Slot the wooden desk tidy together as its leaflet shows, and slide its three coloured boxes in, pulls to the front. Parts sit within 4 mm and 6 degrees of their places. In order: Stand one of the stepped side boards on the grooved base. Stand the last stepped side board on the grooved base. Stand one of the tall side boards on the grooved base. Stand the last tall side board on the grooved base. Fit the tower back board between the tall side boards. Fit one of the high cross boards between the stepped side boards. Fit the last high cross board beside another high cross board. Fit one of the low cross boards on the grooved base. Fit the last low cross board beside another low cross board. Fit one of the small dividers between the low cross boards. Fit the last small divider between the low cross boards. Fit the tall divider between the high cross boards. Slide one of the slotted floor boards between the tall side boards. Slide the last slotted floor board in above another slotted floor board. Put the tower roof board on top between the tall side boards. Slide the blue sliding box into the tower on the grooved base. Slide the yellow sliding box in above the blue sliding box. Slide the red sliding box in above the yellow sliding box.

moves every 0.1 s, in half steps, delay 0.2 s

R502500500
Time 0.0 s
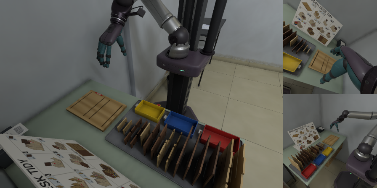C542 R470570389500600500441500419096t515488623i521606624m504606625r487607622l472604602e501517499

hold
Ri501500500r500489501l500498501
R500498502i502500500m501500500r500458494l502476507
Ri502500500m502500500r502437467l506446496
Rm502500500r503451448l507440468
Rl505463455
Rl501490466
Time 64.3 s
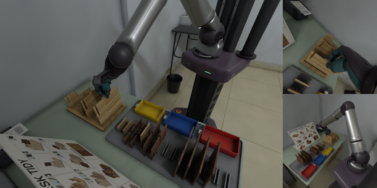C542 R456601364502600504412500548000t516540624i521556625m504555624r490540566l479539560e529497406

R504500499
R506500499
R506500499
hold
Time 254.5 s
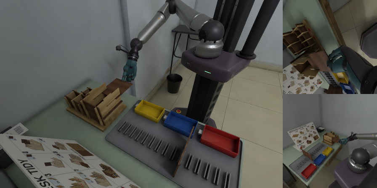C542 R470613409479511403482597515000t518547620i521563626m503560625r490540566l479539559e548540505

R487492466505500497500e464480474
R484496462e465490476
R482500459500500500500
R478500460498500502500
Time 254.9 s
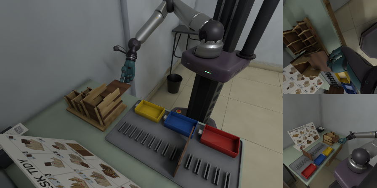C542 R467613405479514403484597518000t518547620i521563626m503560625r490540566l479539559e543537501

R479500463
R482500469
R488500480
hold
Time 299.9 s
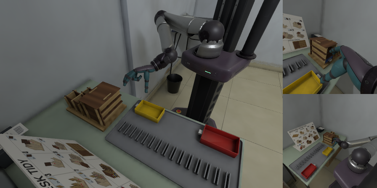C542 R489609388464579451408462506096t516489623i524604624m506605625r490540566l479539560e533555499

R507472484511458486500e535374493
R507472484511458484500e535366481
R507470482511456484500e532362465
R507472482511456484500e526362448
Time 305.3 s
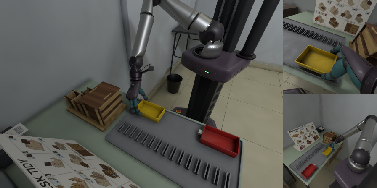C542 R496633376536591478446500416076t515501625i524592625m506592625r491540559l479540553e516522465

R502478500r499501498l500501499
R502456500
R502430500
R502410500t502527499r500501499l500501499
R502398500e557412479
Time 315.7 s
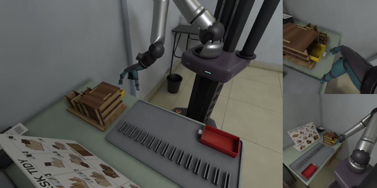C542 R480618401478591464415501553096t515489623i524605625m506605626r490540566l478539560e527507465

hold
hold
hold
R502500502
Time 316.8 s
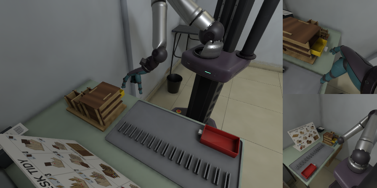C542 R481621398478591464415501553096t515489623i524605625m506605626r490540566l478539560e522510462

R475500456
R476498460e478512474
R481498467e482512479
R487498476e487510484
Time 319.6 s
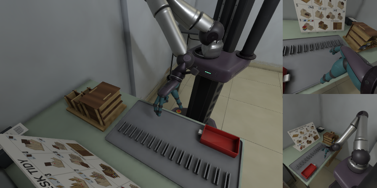C542 R531621356516591462408500461096t515489623i524605625m506605626r490540566l478539560e511516442

R592498437498454500500e488510431
R592498437500452500500e492508428
R592498437500452500500
R589500436500452500500
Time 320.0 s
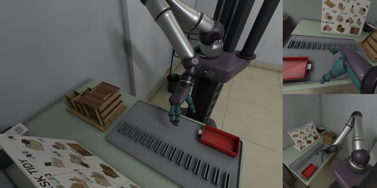C542 R546622345526591467421500438096t515489623i524605625m506605626r490540566l478539560e509517430

R588500438500454500500
R575504446500462498500
R559508460500470498500
R536508477498482498500
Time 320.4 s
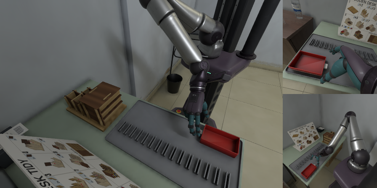C542 R561622335533591475440500420096t515489623i524605625m506605626r490540566l478539560e510517416

hold
hold
R502498502
hold
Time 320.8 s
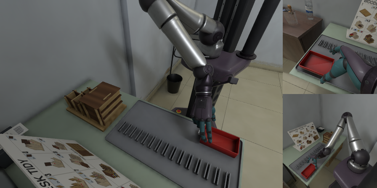C542 R565623332536591477447500416096t515489623i524605625m506605626r490540566l478539560e510519412

hold
R500514502
R502528500
R502538500e480548483
R502540500e479550486
R500538502e482550489
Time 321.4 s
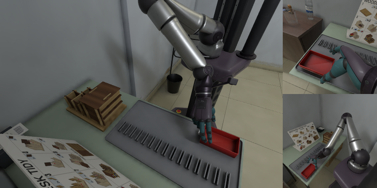C542 R565626332536591477447500416096t515489623i524605625m506605626r490540566l478539560e508524411

R500536502e484546491
R500526502e490534492
Re495518495
hold
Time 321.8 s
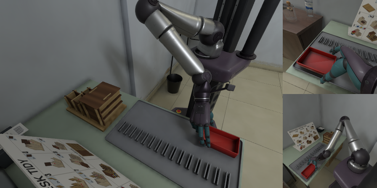C542 R565631332536591477446500416096t515489623i524605625m506605626r490540566l478539560e506530409

hold
hold
Rt500504501i500493501m500496500
hold
Rt500507501i500494500m500496500
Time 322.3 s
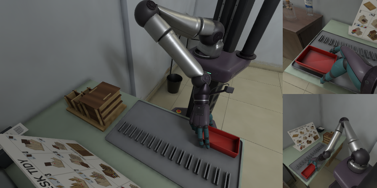C542 R565633332536591477446500416096t515490624i524603625m506604626r490540566l478539560e505532409

Rt500506500i500496500m500495500
Ri500495500
Rt500504500i500495500m500495500
Rt500505500i499500500m500495500
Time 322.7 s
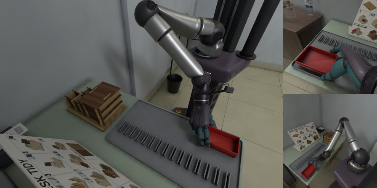C542 R565633332536591477446500416084t515497625i524595625m506598625r490540566l478539560e505532409

Rt500501500i500502500m500495500
Rm500495500
Rt500506501i500496501m500498500
Rt500518501i499490501m500494500r500500497l501501498
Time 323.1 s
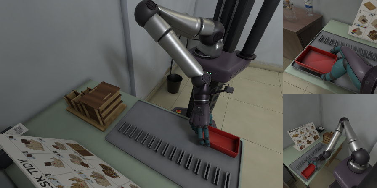C542 R565633332536591477446500416081t515498624i524595625m506593625r490540566l478539560e505532409

Rt501528499i499486500m500489499
Rt501529499i499487500m500487499r500500497l501501497
Ri499486501r500500497
Ri499486501m500486499r500500497l500500498
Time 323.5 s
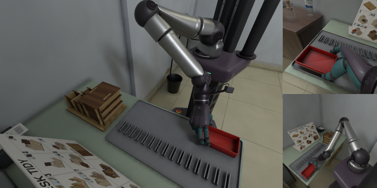C542 R565633332536591477446500416076t515502625i523593625m506593625r490540563l479540557e505532409

Rr500500497l500500498
Rr500500497l500500498
hold
R500496502r500501497l500501498
R500486502
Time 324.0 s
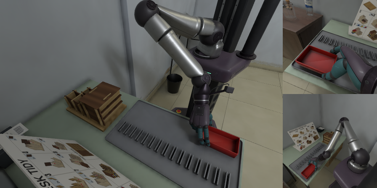C542 R565633332536591477446500416076t515502625i523593626m506593625r490540559l479540554e505532409

R500472502e510470508
R500452502r499501499l500501498e521444514
R500438502e528426519
R500448502e527438515
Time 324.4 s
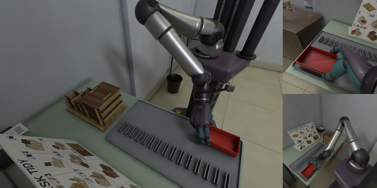C542 R565630332536591477446500416076t515502625i523593626m506593625r490541557l478541552e506528410

R500468502r500502499e516464511
R502488502502500500500e507488505
Re502498502
hold
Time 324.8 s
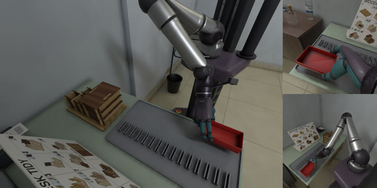C542 R565623332536591477446500416076t515502625i523593626m506593625r490543556l478542551e510520412

hold
hold
R483492520498508500500
R465486538498518500500
R441476561500530500500
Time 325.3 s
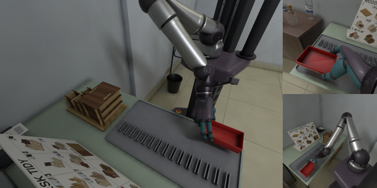C542 R565623332535591478446501416076t515502625i523593626m506593625r490543556l478542551e510520412

R425470576500538500500
R415466588500544500500e523452616
R412464593500546500500e534452622
R410464593500546500500
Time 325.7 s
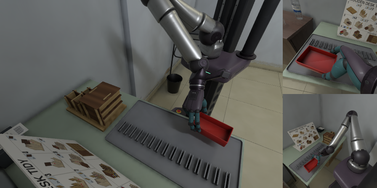C542 R554619343530591471431500428076t515502625i523593626m506593625r490543556l478542551e511514427

R410464593500546500500
R412464593500546502500
R412464593500548502500e584442598
R412464591500548502500
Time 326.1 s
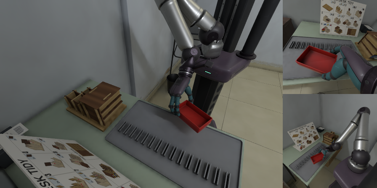C542 R538613357522591464414500449076t515502625i523593626m506593625r490543556l478542551e521504447

R412464591500548500500
R412464591500548500500
R412464591500548500500
R410464591500546502500e602452529
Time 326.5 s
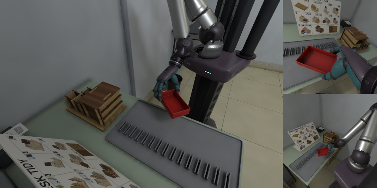C542 R523607372511591460403500474076t515502625i523593626m506593625r490543556l478542551e537495459

R410464591500546500500e597458516
R412464589500546500500e588460501
R412464589500548500500e580460482
R412464589500548502500e569462468
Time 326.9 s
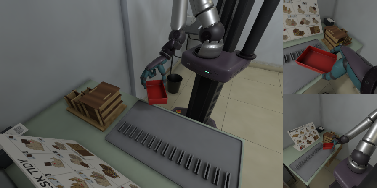C542 R508601387500591458400500500076t515502625i523593626m506593625r490543556l478542551e553487463

R410464589500548502500e557466460
R410464589500548502500t502527499
R412464589500548502500
R411472587500546502500
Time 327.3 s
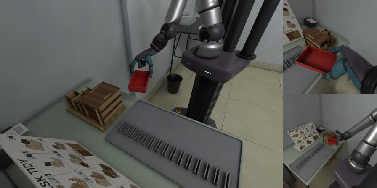C542 R493596402488591460404499527076t515502625i523593626m506593625r490543556l478542551e563481457

R416490582500544500500e476504494
R437532563500534500500
R459574539500522500500
R475590509
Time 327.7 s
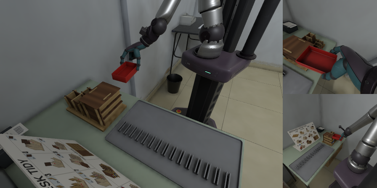C542 R479594415478591464413499550076t515502625i523593626m506593625r490543556l478542551e561481455

R484580489
R491550484
hold
R499508496
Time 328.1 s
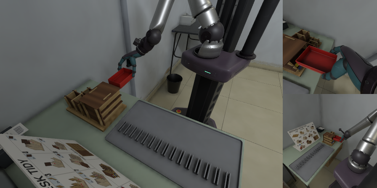C542 R475606416477591465416499554076t515502625i523593626m506593625r490543556l478542551e547491464

hold
R502500500
hold
hold
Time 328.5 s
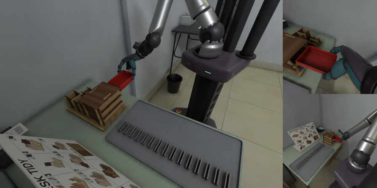C542 R475608415477591465416499554076t515502625i523593626m506593625r490543556l478542551e542494466

hold
R502498500
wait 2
R499498496498500500500
R497498495496500501500
R494500489
R493500485e489510504
R493500485
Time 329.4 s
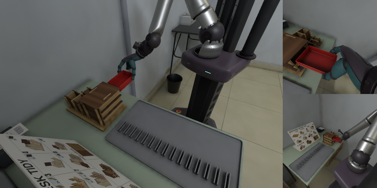C542 R474608414477590464416499554076t515502625i523593626m506593625r490543556l478542551e542494466

R493498485
R493498487
R496498489
R496498493
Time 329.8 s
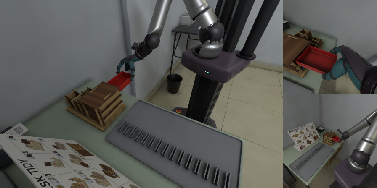C542 R473608412477590464416500554076t515502625i523593626m506593625r490543556l478542551e540496466

hold
hold
hold
R496500491
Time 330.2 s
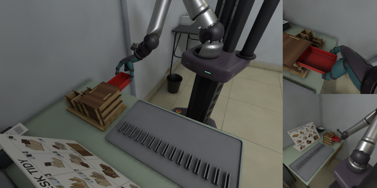C542 R472608410477590464416500554076t515502625i523593626m506593625r490543556l478542551e539496465

R488500478
R478500462500498502500
R470498449
R466498441
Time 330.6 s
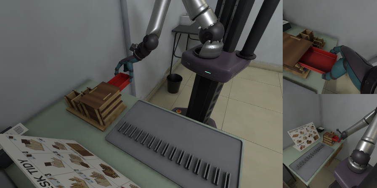C542 R470608408476590464416500554076t515502625i523593626m506593625r490543556l478542551e537497463

R466498440e455520466
R466500441e457522468
R467500447500500502500e460522471
R476500460e471518477
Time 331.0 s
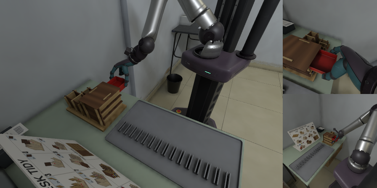C542 R464608398476590464415499553076t515502625i523593626m506593625r490543556l478542551e530500458

R485500476
R496500489
hold
hold
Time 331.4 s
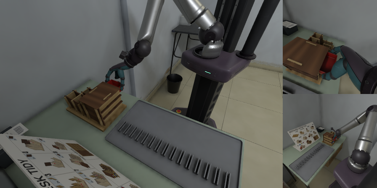C542 R461609393476590464415499553076t515501625i523593626m506593625r490543556l478542551e526502455

hold
Rt501514501i500493501m499493500
Rt499500500i500499500m500499500
Rt500498500i500502500m500502500
Rt500497500i500504500m500504500
Rt500491499i500507500m500511500r500499502l500499501
Rt500490499r500497503l501497503
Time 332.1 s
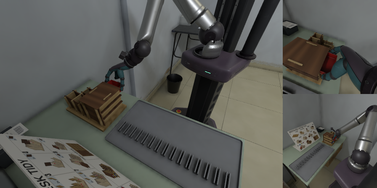C542 R461609393476590464415499553081t515499625i524595626m506595626r490543556l478542551e526502455

Rt500493499i500506499r500499505l500499504
Rr500499503l500499503
Rr500501505l500501504
Rl501499504
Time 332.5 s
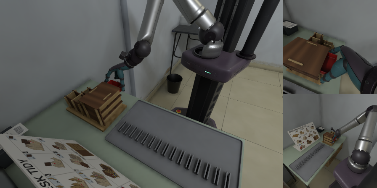C542 R461609392476590464415498553096t515489623i524603625m506605626r490541560l478540554e526502455

Rl501499504
Rr500500502
Rr500499501
Rr500499501
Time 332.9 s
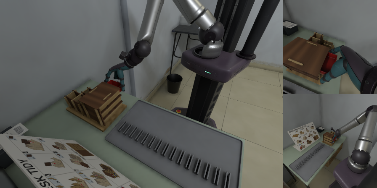C542 R461609392476590464415498553096t515489623i524604625m506605626r490541565l479539559e526502455

Rr500499501
hold
R502496502
R505486507
R514474518
R534464530
R555462542
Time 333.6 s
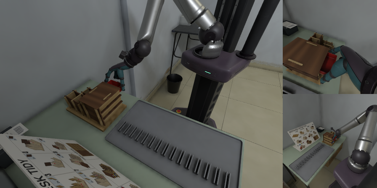C542 R461607393476590464415498553096t515489623i524604625m506605626r490540566l479539559e527501455

R578476546e569454519
R590494541e555468520
R585520526e520494518
R571536508e489516514
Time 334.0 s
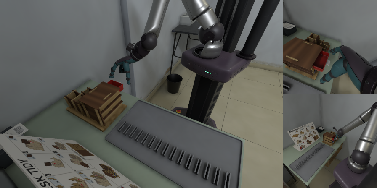C542 R472603400475590464415498553096t515489623i524604625m506605626r490540566l479539559e538493458

R552542496e467528509
R535536491e466528503
R521522492e476520501
hold
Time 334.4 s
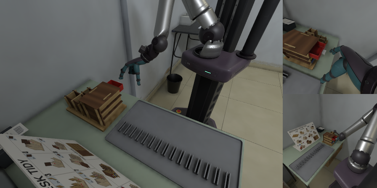C542 R481609401475590464415498553096t515489623i524604625m506605626r490540566l479539559e535496460

R504502499
R502500500
hold
hold
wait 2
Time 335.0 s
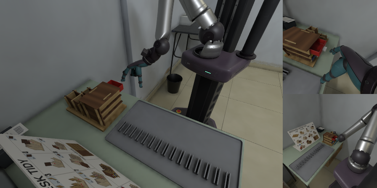C542 R482610400476590464415498553096t515489623i524604625m506605626r490540566l479539559e533498460

R500500502
hold
hold
R500500502
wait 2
R499498494
R494498489502500500500
R490498480
R485498474
R484500469
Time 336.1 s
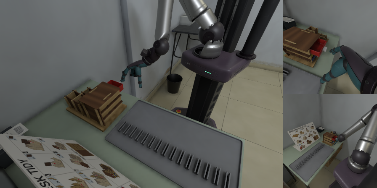C542 R482610399476590464415498553096t515489623i524604625m506605626r490540566l479539559e532498459

R479498465
R479500463
R476498462
R481500467e476516482
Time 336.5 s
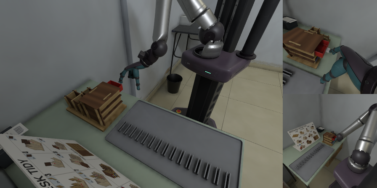C542 R479610395476590465415498553096t515489623i524604625m506605626r490540566l479539559e530499456

R484498473
R490498480
R491498485
R496498491
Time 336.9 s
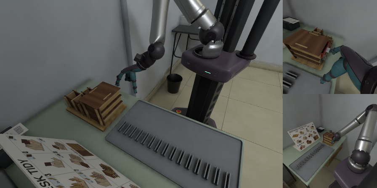C542 R475611389476590465415498553096t515489623i524604625m506605626r490540566l479539559e526501452

hold
hold
hold
R514498520
